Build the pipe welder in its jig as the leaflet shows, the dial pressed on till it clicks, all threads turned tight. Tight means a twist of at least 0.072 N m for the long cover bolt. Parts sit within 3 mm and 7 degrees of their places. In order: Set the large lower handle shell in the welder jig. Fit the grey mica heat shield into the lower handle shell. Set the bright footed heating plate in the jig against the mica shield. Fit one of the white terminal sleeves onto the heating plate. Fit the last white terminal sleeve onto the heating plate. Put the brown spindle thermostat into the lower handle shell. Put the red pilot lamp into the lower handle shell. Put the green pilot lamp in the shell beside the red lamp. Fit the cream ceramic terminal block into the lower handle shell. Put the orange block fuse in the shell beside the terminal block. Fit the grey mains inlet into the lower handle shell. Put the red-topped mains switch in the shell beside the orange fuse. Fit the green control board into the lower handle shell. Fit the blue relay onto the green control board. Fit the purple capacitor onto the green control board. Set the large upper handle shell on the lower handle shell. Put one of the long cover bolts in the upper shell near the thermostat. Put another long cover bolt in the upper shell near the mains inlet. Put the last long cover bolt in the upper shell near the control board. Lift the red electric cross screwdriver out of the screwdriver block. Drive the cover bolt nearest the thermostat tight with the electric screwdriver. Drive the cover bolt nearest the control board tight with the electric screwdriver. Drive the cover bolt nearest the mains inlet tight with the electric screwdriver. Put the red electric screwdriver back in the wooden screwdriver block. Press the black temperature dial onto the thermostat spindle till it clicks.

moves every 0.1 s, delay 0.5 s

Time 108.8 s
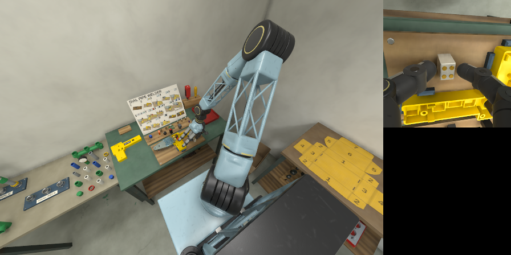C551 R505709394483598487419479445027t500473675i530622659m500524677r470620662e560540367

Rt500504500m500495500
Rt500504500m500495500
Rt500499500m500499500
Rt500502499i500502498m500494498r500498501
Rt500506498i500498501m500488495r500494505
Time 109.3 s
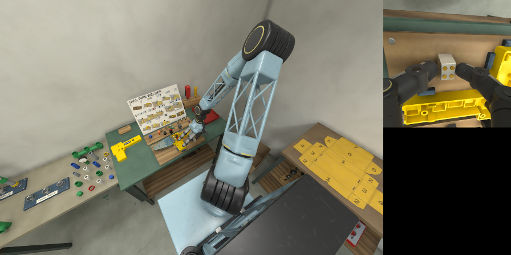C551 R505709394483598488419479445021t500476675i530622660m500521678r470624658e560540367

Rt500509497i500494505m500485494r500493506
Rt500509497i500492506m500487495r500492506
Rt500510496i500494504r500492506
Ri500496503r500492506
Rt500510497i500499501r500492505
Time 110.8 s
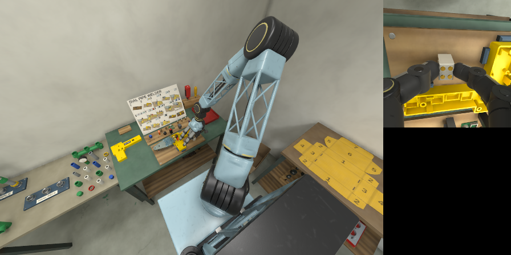C551 R504704395483598488419479445015t500478675i530607671m500516677r470599674e560538364

R476502509
R487516505i500498501
R496524502
R500524501
R500515500
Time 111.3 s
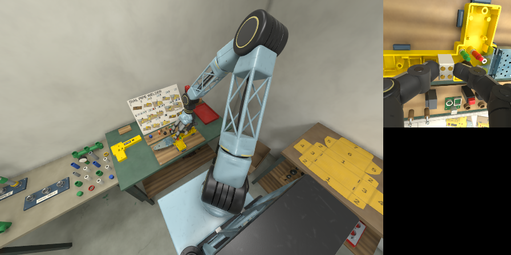C551 R486693402486598486419480445015t500478675i530601674m500516677r470594676e551534364

hold
hold
hold
R499503500502501497500
R499507500504502494500
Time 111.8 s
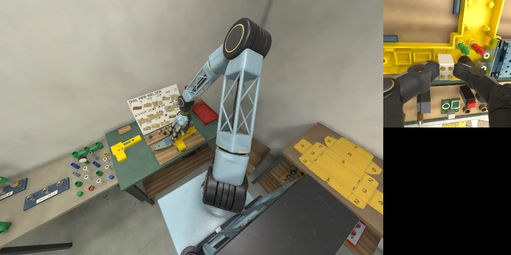C551 R481702404486598486419481445015t500478675i530599675m500516677r470594676e544540371

R498508499504502495500
R499508500
R501506500
R500506500
R499506500
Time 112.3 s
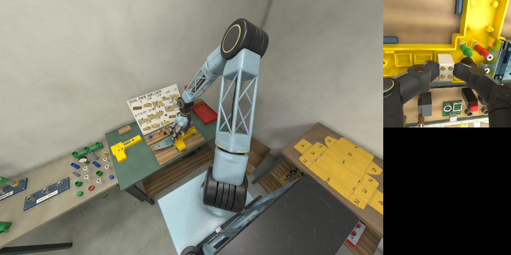C551 R481703404488599488418484446015t500478675i530599675m500516677r470594676e542540371

R500508500
R499508500
hold
hold
hold
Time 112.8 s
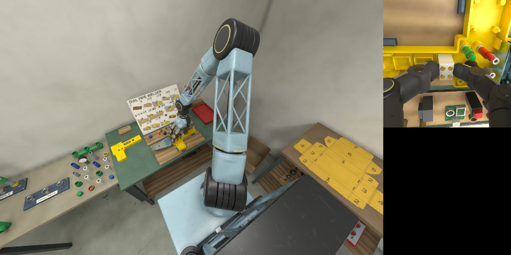C551 R481706404491599491416487447015t500478675i530599675m500516677r470594676e536540372

R498500499
R498496499
R498493499
R499492499
hold
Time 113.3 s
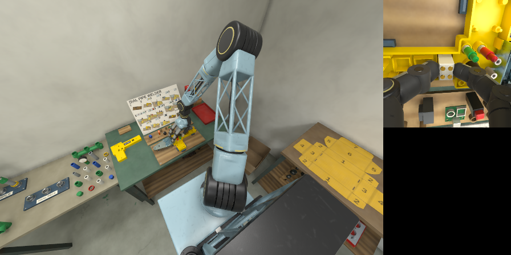C551 R481707404488599490417484447015t500478675i530599675m500516677r470595676e539542374

R500498500
R500499500500500499500
hold
R501500500
R501503500
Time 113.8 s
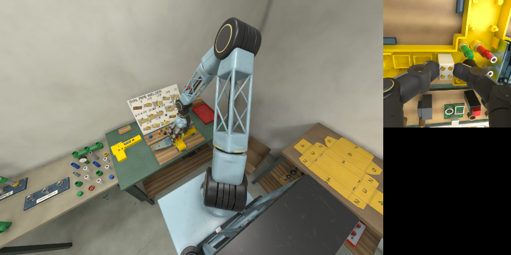C551 R481705404491599491417487447015t500478675i530599675m500516677r470594676e536539372

R500505500500500499500
R499505500
R499504500
R500507500
R499509500
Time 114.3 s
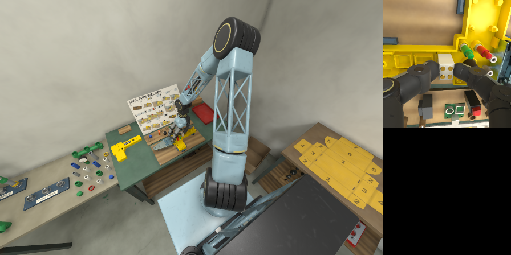C551 R481705404492599491416488447015t500478675i530599675m500516677r470594676e535539371

R499508499t500510497i500499500m500488496
Rt500509497m500486495
hold
Ri500497501
hold
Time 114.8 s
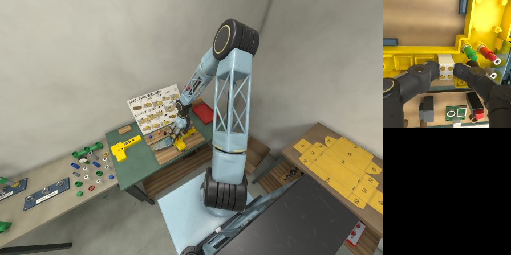C551 R481707404491599490417487446015t500478675i530599675m500517677r470595676e535540373

R498501499
R498497499
R498494499
R498493499
R499495499501500498500
R501497500
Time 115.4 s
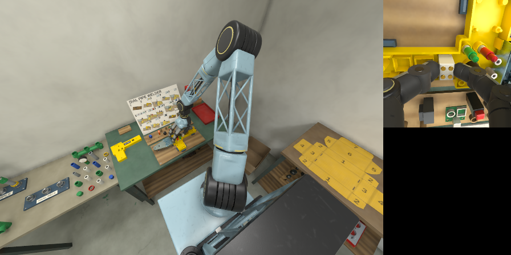C551 R481707404489599490417485447015t500479675i530596675m500517678r470596675e538541374

hold
hold
hold
R500503500
R500505501499500500500
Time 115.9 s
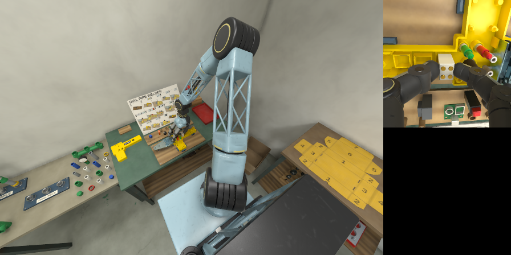C551 R481705404492599491416488447015t500479675i530596676m500517678r470594676e535539371

R500506501
R500505500
R500506499
R499508499500500500500
R499508499
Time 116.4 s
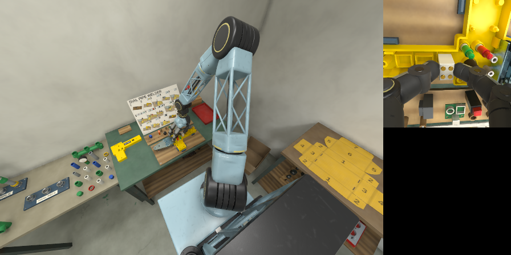C551 R481705404493599491416489446015t500479675i530596676m500517678r470594676e534539371

hold
hold
R499499499
R499493499
R499493499
